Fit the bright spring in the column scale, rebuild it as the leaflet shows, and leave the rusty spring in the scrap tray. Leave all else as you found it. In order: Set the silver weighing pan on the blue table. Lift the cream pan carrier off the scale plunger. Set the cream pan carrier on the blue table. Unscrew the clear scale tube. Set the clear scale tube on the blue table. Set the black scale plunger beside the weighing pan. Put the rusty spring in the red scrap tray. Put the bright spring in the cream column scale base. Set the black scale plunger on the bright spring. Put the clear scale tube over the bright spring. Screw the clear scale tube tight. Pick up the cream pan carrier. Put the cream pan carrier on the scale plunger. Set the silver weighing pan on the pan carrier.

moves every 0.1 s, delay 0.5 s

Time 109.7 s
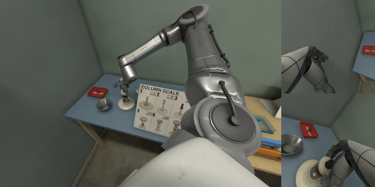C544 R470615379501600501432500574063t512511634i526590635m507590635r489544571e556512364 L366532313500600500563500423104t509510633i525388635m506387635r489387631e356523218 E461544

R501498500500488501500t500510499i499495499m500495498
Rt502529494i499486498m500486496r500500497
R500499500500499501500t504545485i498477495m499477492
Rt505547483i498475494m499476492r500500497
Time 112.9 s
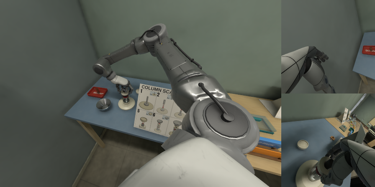C544 R470615379500600501600500498054t513515634i527586636m507586636r488547560e519527368 L366532313500600500563500423104t509510633i525388635m506387635r489387631e356522218 E461544

R501498499501448500500r500499506
R501499499500448500500i500499500r500500504
R501499500500448500500e536488498
R502499500501447500500
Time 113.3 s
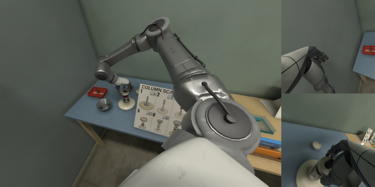C544 R470615379500600500579500561065t512511634i526592636m507592636r489545564e523520367 L366532313500600500563500423104t509510633i525388635m506387635r489387631e356523218 E461544

R502499499501447500500t500502500m500497500r500500501
R501498499500447500500t501504500i500496500m500495500e546496495 L501499499
R501499499500454501500m500494500
R501498499500472502500t501504500i500496500m500494500
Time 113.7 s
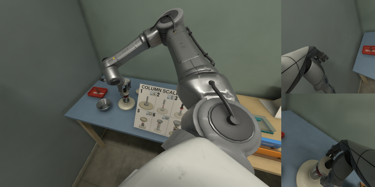C544 R470615379500600500517500599065t512510634i526591636m507592636r489544570e536514367 L366532313500600500563500423104t509510633i525388635m506387635r489387631e356523218 E461544

R501499500500489501500t501504500i500495500m500494500
Rt501504500i500495500m500499500
R500499499499505501500t500499500i500494500m500500499
R501499498499525501500t500502500i500498500m500497499e479502504
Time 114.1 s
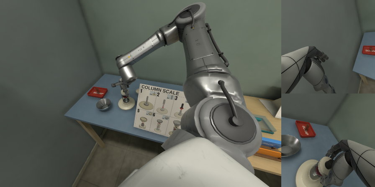C544 R470615379501600501447500585058t512514634i526588636m507587636r489544571e553512365 L366532313500600500563500422104t509510633i525388635m506387635r489387631e356523218 E461544

R501500498500543500500t501510499i499496499m500493498r500500498
R500500498501552500500t501516498i498492498m500491498r500500497
R500499498500554500500t501518497i499490498m500490498r500500497e448508505
R500499499500554500500t501517497r500500497
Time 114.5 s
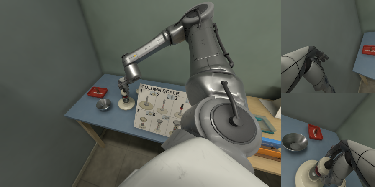C544 R470615379500600501441499581054t513515634i526584636m507585636r489544571e556512364 L366532313500600500563500423104t509510633i525388635m506387635r489387631e356523218 E461544

R500499499500554499500t501517498i499491499r500500497
R500499498500554499500t501517498r500500497
R500499498500554499500t501517498r500501497
R500499499500554500500t501517498r500501497e471518500
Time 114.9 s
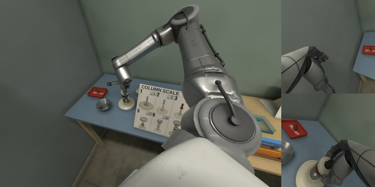C544 R471615379499600500504500600051t513517634i526584635m507584635r489544568e540514367 L366532313500600500563500423104t509510633i525388635m506387635r489387631e356523218 E461544

R500499499500554500500t501517498r500501497
R500499499500554500500t501517498r500501497
R500499499500547500500t501511498i499494499m500494498r500500499
R501499499500528500500t500502500i500498500m500498500r500500501
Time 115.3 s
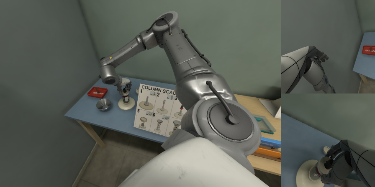C544 R471615379499600500572500570051t513517634i526583636m507584635r489544565e525520367 L366532313500600500563500423104t509510633i525388635m506387635r489387631e356523218 E461544

Rt500499500i500501500m500501500r500499502
R500499499500500500500
R500499499500492500500t500499500i500501500m500501500
R501499499500474500500i500501500
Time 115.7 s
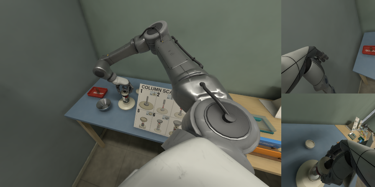C544 R471615379500600501600500503051t513517634i526584636m507584636r489545561e519527368 L366532313500600500563500423104t509510633i525388635m506387635r489387631e356522218 E461544

R501499499500457500500t499497500i500503500m500503500
R501499499500449500500t499495500i499506500m500506500r500500503
R501498499500447500500i499505500r500499506
R501499499501447500500t500498500r500499506e517481498
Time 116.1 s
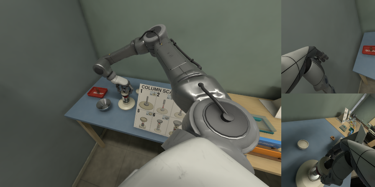C544 R470615379500600501600500499055t513515634i526586636m507586636r489544563e519528368 L366532313500600500563500423104t509510633i525388635m506387635r489387631e356522218 E461544

R501499499501448500500r500500504
R501499499501448500500r500500502
R501499499500448500500r500500502
R501499499500448500500
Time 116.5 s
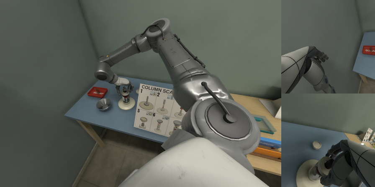C544 R471615379500600500579500561064t512510634i526591636m507591636r489544566e524521368 L366532313500600500563500423104t509510633i525388635m506387635r489387631e356523218 E461544

R502499499500448500500t500501500i500498500m500497500e545493496
R502499499500448500500t501503500i500496500m500495500
R501498499500453501500i500496500m500495500
R501498500500472501500t501504500i500495500m500494500
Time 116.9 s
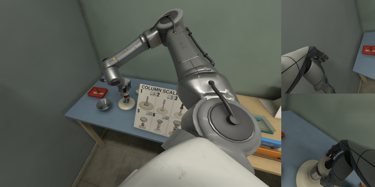C544 R470615379500600500516500599065t512510634i525591636m507592636r489543571e536515367 L366532313500600500563500423104t509510633i525388635m506387635r489387631e356523218 E461544

R501499500500490502500t501504500i500495500m500494500
R501499499499498501500t501504500i500495500m500499500
R500499498499505501500t500499500i500494500
R501499499500525500500t500504500i500497500m500496499r500500499e477501504
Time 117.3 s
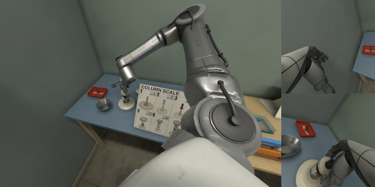C544 R470615379501600501447500585059t512512634i525588636m507587636r489544571e553513365 L366532313500600500563500423104t509510633i525388635m506387635r489387631e356523218 E461544

R501500499500544500500t501511499i499495499m500492498r500500497
R500500498500552500500t501518497i499491498m500489497
R500500498500554500500t501517497r500500497e448508505
R500499499501554500500t501516498r500500497
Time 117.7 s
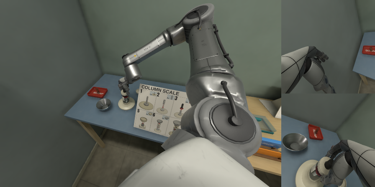C544 R470615379500600501441500581054t513514634i526584636m507586636r489544571e556513364 L366532313500600500563500423104t509510633i525388635m506387635r489387631e356523218 E461544

R500499498501554499500t501516498r500500497
R500499498500554499500t501516498r500500497
R500499498500554500500t501516498r500501497e466517501
R500499498500554500500t501516498r500501497
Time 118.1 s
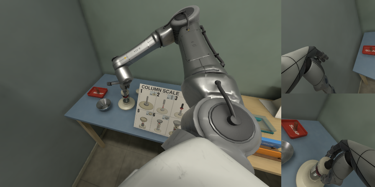C544 R470615379499600500504500600051t513516634i526583635m507584635r489544568e540514367 L366532313500600500563500423104t509510633i525388635m506387635r489387631e356522218 E461544

R500499498500555500500t501516498r500501497
R501499498499555500500t501516498
R500499499499548500500t500510499i498495500m499494499
R500499499500528500500t500502500i499498500m500499500r500500501
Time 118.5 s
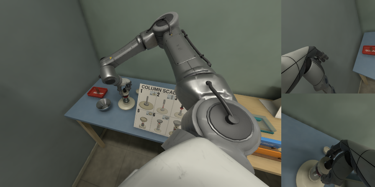C544 R471615379499600501571500570051t513516634i527583635m507584635r489544564e525520367 L366532313500600500563500423104t509510633i525388635m506387635r489387631e356522218 E461544

R500499500500509500500t500499500i500500499m500501500
Ri500501500
Rt500499500m500501500
Rt500499500i500501500
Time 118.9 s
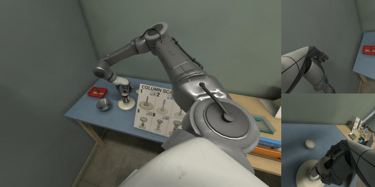C544 R471615379500600501600500504051t513516634i527583635m507584635r489545561e520528368 L366532313500600500563500423104t509510633i525388635m506387635r489387631e356523218 E461544

Rt499496500i500503500m500503500
Rt499494500i499508500m500507500r500499504
Rt499493500i499509500m500508500r500499506
R502500499i499506500m499505500r500499506
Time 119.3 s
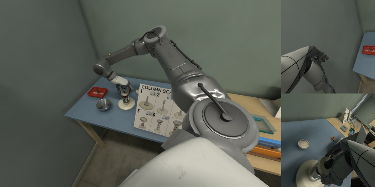C544 R470615379500600501600500496055t513515634i528585636m508586635r489545562e520529369 L366532313500600500563500423104t509510633i525388635m506387635r489387631e356523218 E461544

Ri499502500r500500504
Rr500500503
hold
hold
R501488499500498500500
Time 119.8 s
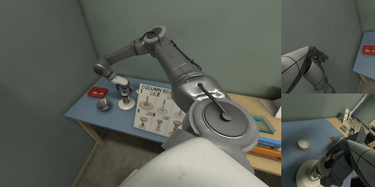C544 R470615379500600501600500496071t512508634i527595635m507594635r489544568e520529369 L366532313500600500563500423104t509510633i525388635m506387635r489387631e356523218 E461544

R501476499500495500500t500499500i500501500m500502500
R501464499500490500500e502475495
R502459500500486500500e502466492
R505456504500483500500e506462490
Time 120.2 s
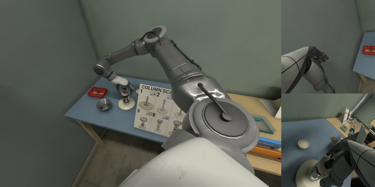C544 R471616379500600501600500496072t511507634i526595635m507594635r489544571e520529369 L366532313500600500563500423104t509510633i525388635m506387635r489387631e356523218 E461544

R510460510500482499500
R517480520500482499500
R524503529500482500500
R527520532500482500500
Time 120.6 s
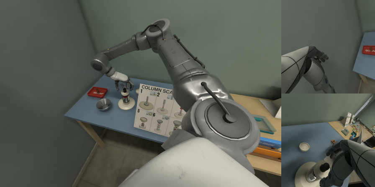C544 R471603379499600501600500509074t511506634i526596635m507596635r489544571e522519367 L366532313500600500563500423104t509510633i525388635m506387635r489387631e356522218 E461544

R526526531501482500500
R524528529501483500500
R524528528501483500500
R523529528501482500500
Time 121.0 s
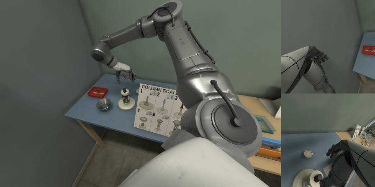C544 R477594387500600500594500535074t511506634i526596635m507596635r489544571e531511366 L366532313500600500563500423104t509510633i525388635m506387635r489387631e356522218 E461544

R523532526501482500500
R520535523501482500500
R516539519501482501500
R512541513501483501500
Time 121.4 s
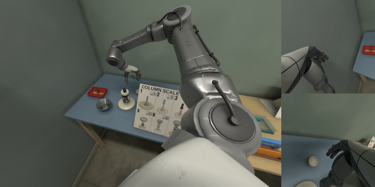C544 R487605400500600500582500557074t511506634i526596635m507596635r489544571e540515367 L366532313500600500563500423104t509510633i525388635m506387635r489387631e356522218 E461544

R508540508501484501500
R504533503501487500500
R501524500501490501500
R499513498
